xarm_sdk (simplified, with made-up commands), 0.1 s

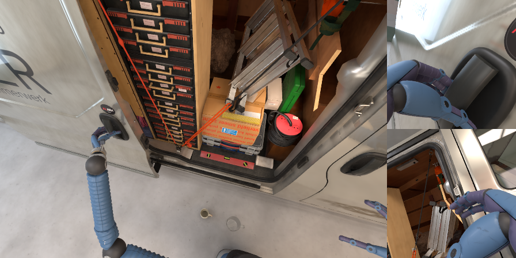R 425 -99 1379, 48 87 -14, 79 -36 49, 116, tips 15 -27 139, 23 111 142, 6 111 142, -11 112 137. L 609 940 1191, 89 -15 -42, -17 -99 0, 46, tips 15 -4 144, 23 -64 143, 6 -65 143, -11 -77 139. Camera 221 346 2085, 48 17 -86, 28 -96 -4
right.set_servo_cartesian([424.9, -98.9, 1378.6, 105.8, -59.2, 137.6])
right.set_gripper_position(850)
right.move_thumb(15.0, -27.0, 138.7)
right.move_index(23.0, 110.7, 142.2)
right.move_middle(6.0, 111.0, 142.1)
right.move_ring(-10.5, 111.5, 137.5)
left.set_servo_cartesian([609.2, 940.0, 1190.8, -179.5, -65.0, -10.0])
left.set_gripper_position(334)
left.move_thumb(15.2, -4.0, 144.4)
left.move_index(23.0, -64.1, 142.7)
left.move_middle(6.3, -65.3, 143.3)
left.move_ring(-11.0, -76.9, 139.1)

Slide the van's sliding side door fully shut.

right.set_servo_cartesian([425.0, -99.4, 1378.6, 105.7, -59.3, 137.7])
left.set_servo_cartesian([610.8, 918.3, 1191.1, -180.5, -65.1, -9.4])
left.set_gripper_position(240)
left.move_thumb(15.2, -9.0, 145.4)
left.move_index(22.0, -54.1, 140.7)
left.move_middle(6.1, -58.0, 140.6)
left.move_ring(-10.0, -71.9, 137.1)
